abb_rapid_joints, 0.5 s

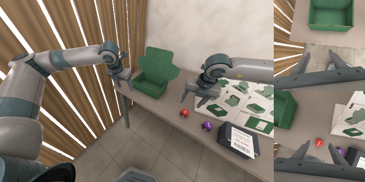R joints 105 44 -99 123 -91 86 -89, 546 -205 116, 19 -4 -98, -23 -97 0, 78. L joints 94 47 -81 126 83 -90 67, 559 193 145, 30 -7 -95, -20 -98 1, 78. Torso joints 595. Base. Head 13 42. Camera 136 18 527, 72 17 -67, 23 -97 0
T_ROB_R: MoveAbsJ [104.9,44.1,-98.7,122.8,-91.3,85.9,-88.5], vmax, fine, tool0;
T_ROB_R: g_MoveTo 77.7;
T_ROB_L: MoveAbsJ [94.4,47.4,-81.1,125.5,82.9,-90.3,66.6], vmax, fine, tool0;
T_ROB_L: g_MoveTo 77.9;
Set_torso [595.1];
Set_base [0.0,0.0,0.0];
Set_head [13.1,42.0];

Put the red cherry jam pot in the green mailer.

T_ROB_R: MoveAbsJ [104.0,44.7,-99.0,123.1,-91.5,85.6,-88.7], vmax, fine, tool0;
T_ROB_L: MoveAbsJ [95.6,47.6,-80.6,128.3,89.7,-94.4,70.9], vmax, fine, tool0;
